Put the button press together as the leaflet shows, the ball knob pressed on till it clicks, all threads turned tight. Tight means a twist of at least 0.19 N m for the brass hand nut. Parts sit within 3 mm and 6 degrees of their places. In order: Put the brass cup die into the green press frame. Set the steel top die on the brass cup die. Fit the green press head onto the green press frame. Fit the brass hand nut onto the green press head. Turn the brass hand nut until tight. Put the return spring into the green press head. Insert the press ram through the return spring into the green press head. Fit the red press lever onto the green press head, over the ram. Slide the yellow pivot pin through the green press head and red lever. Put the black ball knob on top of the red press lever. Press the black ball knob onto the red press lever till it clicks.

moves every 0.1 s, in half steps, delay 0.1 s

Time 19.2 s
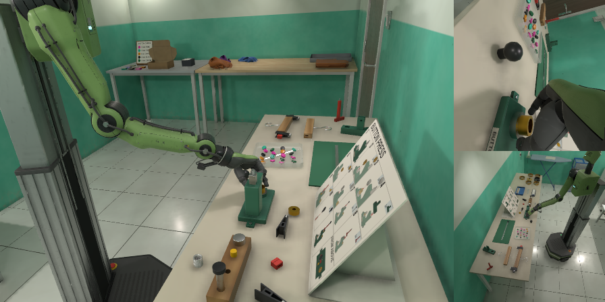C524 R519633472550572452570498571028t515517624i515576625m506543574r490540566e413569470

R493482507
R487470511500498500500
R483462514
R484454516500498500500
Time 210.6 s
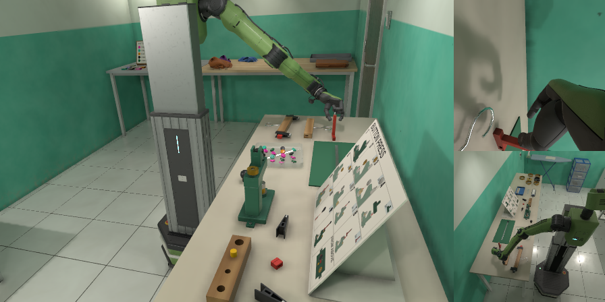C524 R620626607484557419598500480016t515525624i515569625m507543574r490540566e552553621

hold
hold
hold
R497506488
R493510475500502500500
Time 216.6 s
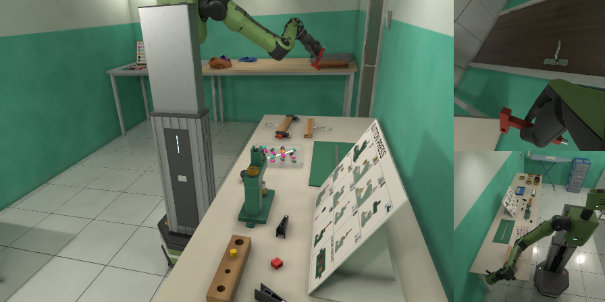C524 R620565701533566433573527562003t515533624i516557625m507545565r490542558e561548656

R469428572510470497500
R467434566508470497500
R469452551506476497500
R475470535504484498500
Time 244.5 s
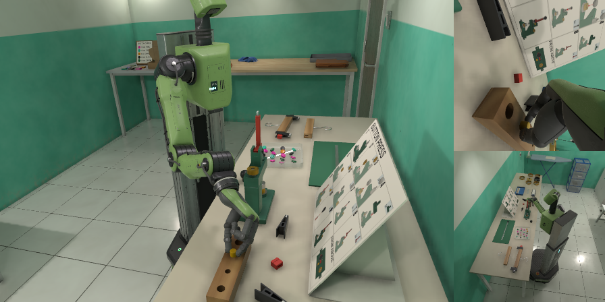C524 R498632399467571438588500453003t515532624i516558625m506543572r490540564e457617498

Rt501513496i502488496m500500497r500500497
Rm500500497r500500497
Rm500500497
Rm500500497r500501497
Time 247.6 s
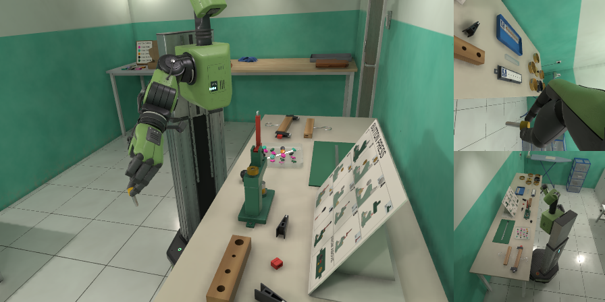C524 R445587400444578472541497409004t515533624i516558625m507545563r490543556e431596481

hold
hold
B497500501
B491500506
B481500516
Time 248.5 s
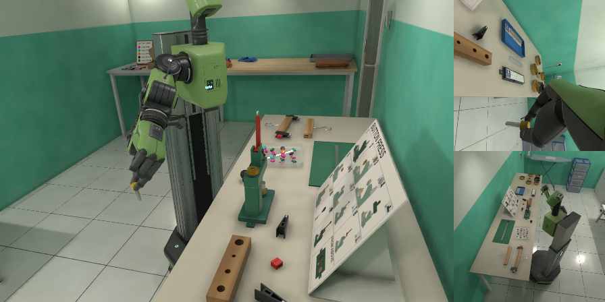C524 R447587411446578469546497411004t515533624i516558625m507545563r490543556e429596492

R500498502 B439495558
B433494560
B430494560
B428494559
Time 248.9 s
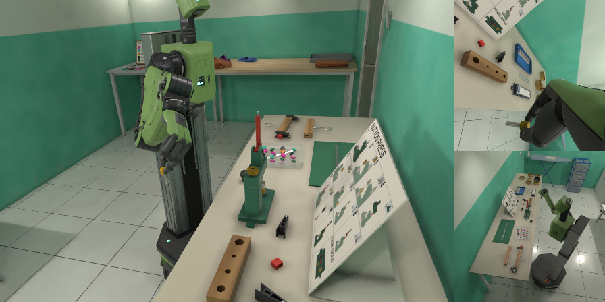C524 R459587428450578462557497418004t515533624i516558625m507545563r490543556e430596504

B428494557
B430494555
B433494551
Rt503513496 B438495546
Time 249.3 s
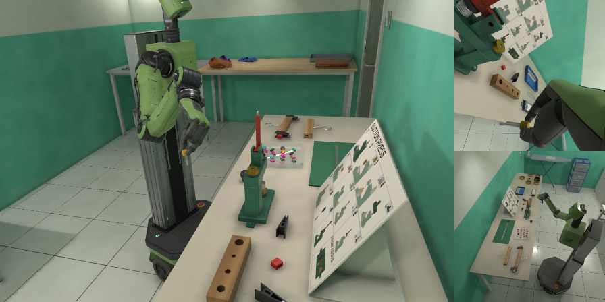C524 R470587455458578453572497431004t515533624i516558625m507545563r490543556e427596526

B443495540
B451496534
R502502498 B460497526
B469497518
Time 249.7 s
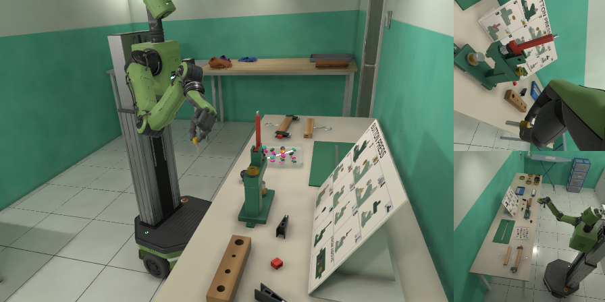C524 R473587475465578448580497440004t516533624i516558625m507545563r490543556e422596539

B479497512
R502502498 B489498504
hold
hold
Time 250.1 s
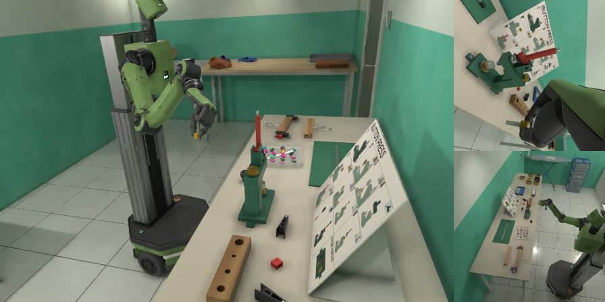C524 R472587480466578447582497443004t516533624i516558625m507545563r490543556e419596542

hold
hold
hold
Rt501513496
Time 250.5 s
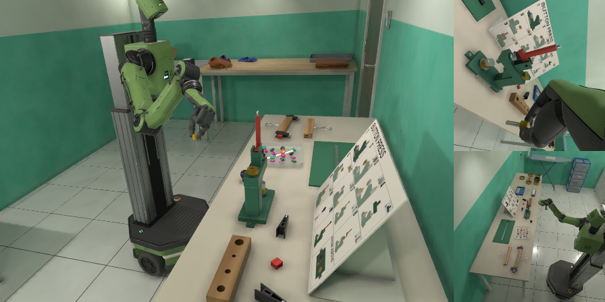C524 R472587480466578447582497443004t516533624i516558625m507545563r490543556e419596542

hold
hold
hold
B500500500
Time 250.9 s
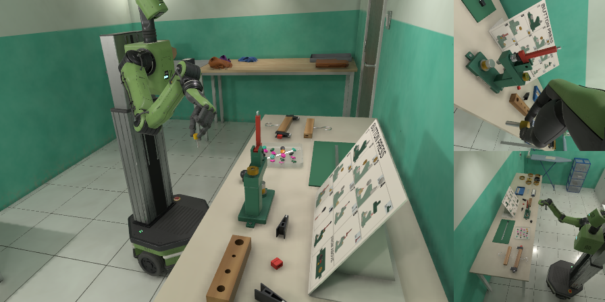C524 R472587480466578447582497443004t516533624i516558625m507545563r490543556e419596542

R502500500502504496500
R506502497505508491500
R510506497508514483500
R514508495510518477500
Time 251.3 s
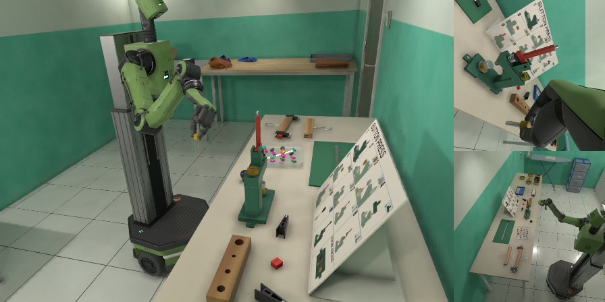C524 R474588480468582452578494438004t516533624i516558625m507545563r490543556e420596542

R516506494509522475500
R515506492511524473500
R516506494511524473500
R516508494511524473500
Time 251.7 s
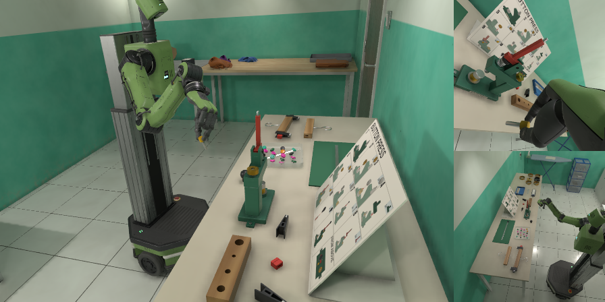C524 R477590479478590463565486425004t516533624i516558625m507545563r490543556e422595542

R516506494511524473500
R515506492511524473500
R515504492511524473500
R516506494511526475500
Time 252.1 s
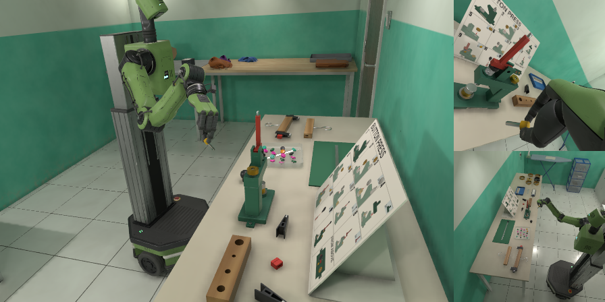C524 R481592478491596474547481414004t516533624i516558625m507545563r490543556e423594542

R516504494511526475500
R514504495511526475500
R513504493509526473500
R513504493509526475500
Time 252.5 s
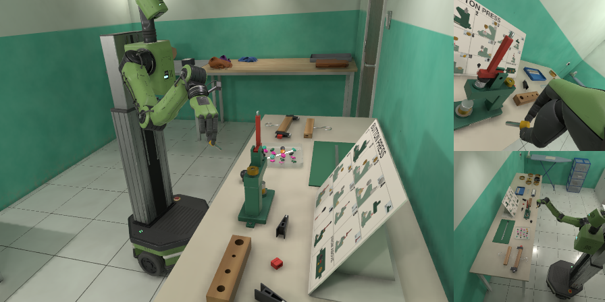C524 R484593477505598483527482405004t516533624i516558625m507545563r490543556e425593542

R513504493511526475500
R514502495511526475500
R513502493509526475500
R511502493509526475500
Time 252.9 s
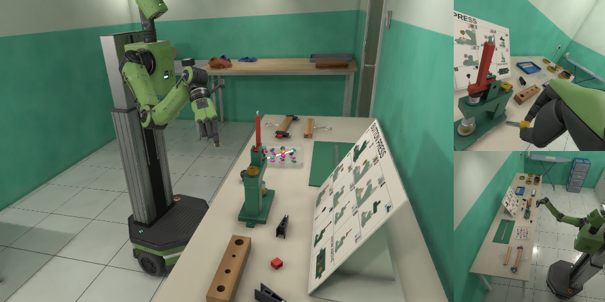C524 R488593475521597488505487401004t516533624i516558625m507545563r490543556e427592542

R511502493509526475500
R511502491509526475500
R511504491509528475500
R509504491511528475500
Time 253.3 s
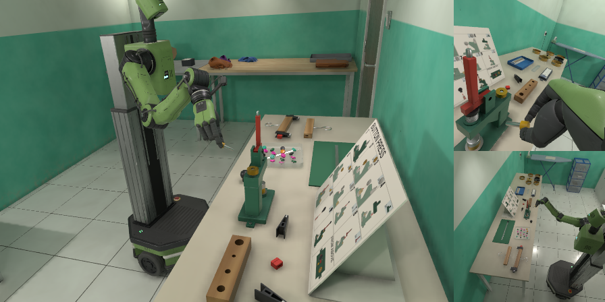C524 R491594474536593489484495401004t516533624i516558625m507545563r490543556e428591542

R511502491512528477500
R513500489512526477500
R515502488512526477500
R517504488512524479500
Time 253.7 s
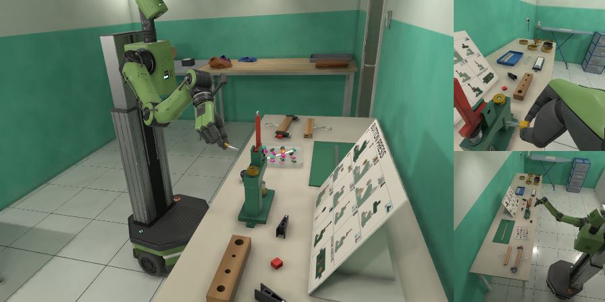C524 R494594471548587489468506406004t515533624i516558625m507545563r490543556e429590542

R521502488512516485500
R523500488511510491500
R523500492510504495500
R521500494508502497500
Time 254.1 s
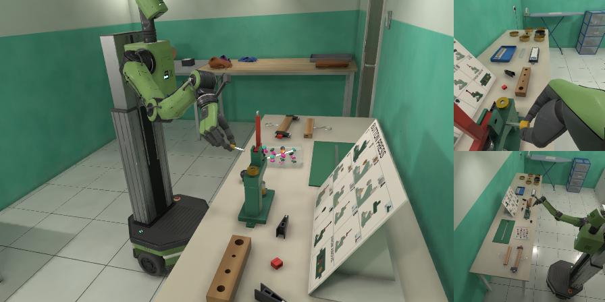C524 R499594469556582491459519411004t515533624i516558625m507545563r490543556e435584542

R516498496506502497500
R512498497504502498500
hold
hold
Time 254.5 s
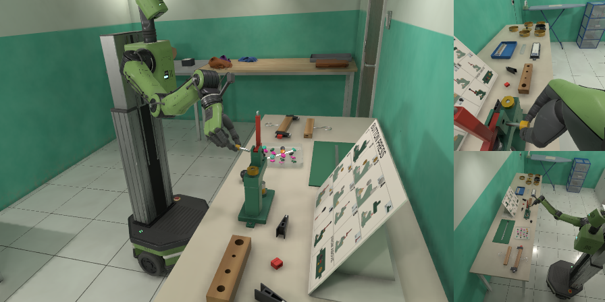C524 R502594468557582494458523412004t515533624i516558625m507545563r490543556e437581542

R500500500
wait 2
R502500498502502500500
R502500496
R506500495502502498500
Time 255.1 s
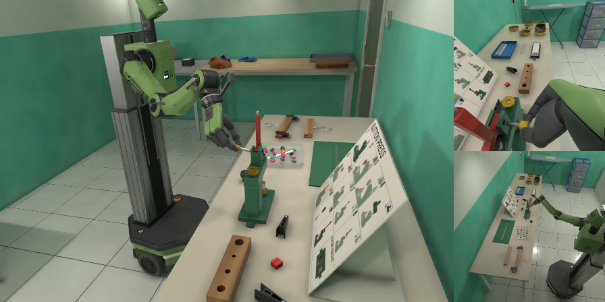C524 R502594468557582494458523412004t515533624i516558625m507545563r490543556e438580542

R506500497502502498500
R506498499
R504496502502500500500
R502496502498498500500
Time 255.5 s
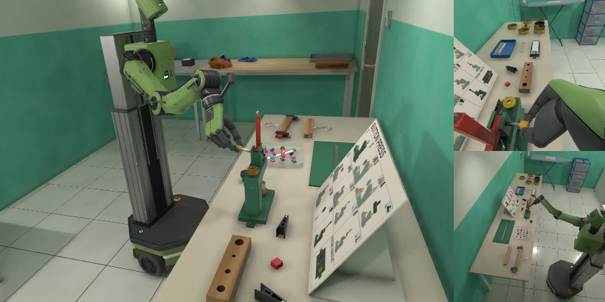C524 R503594467558581495457525413004t515533624i516558625m507545563r490543556e438579542

R500498502494496499500
R500504498486494497500
R500506498479492496500
R500506500475492495500
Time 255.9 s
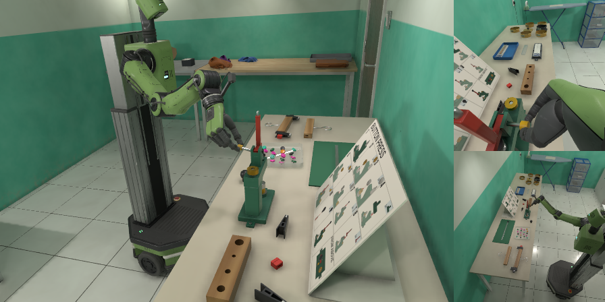C524 R503595467559580491460519410004t515533624i516558625m507545563r490543556e436583543

R500504502475492495500
R500504502479492494500
R500506500481492494500
R502506500481492492500
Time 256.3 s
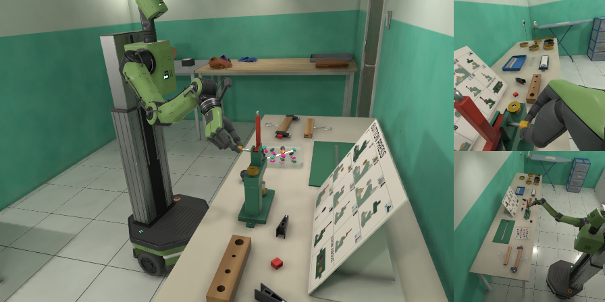C524 R503595467563575482466506406004t515533624i516558625m507545563r490543556e430592544

R502506500483494492500
R500504500489496495500
hold
hold
